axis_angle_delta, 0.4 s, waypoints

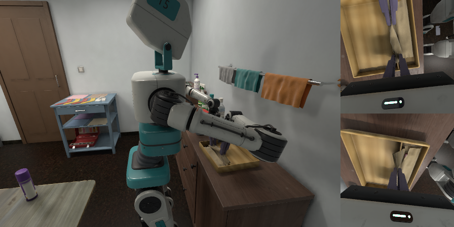R 397 7 56, 1 31 -95, -100 -5 -3, 4. L 390 129 42, -5 -24 -97, -100 -4 6, 14. Base. Camera -10 -725 588, 14 93 -35, 99 -15 -2

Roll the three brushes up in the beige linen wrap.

right position: 0.0 0.0 0.0; gripper: 0.6
left position: 0.2 0.0 0.3; rotation: -0.05 -0.96 0.27 2.6
